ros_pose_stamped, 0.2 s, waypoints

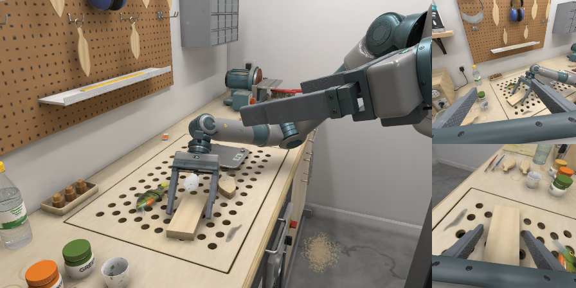R 622 -313 23, 40 61 -68, 84 -55 0, 98. L 582 27 414, 34 -87 -34, -92 -39 7, 128. Camera 821 372 526, -35 -85 -39, -92 38 -1
right_pose: {position: {x: 0.6221, y: -0.3132, z: 0.0233}, orientation: {x: -0.806, y: -0.437, z: -0.351, w: 0.189}}
right_gripper: {position: 0.0980}
left_pose: {position: {x: 0.5816, y: 0.0265, z: 0.4137}, orientation: {x: 0.693, y: -0.437, z: 0.462, w: 0.339}}
left_gripper: {position: 0.1280}

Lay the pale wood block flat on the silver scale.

right_pose: {position: {x: 0.6220, y: -0.3133, z: 0.0233}, orientation: {x: -0.806, y: -0.437, z: -0.350, w: 0.190}}
right_gripper: {position: 0.0580}
left_pose: {position: {x: 0.5818, y: 0.0265, z: 0.4135}, orientation: {x: 0.693, y: -0.437, z: 0.463, w: 0.339}}
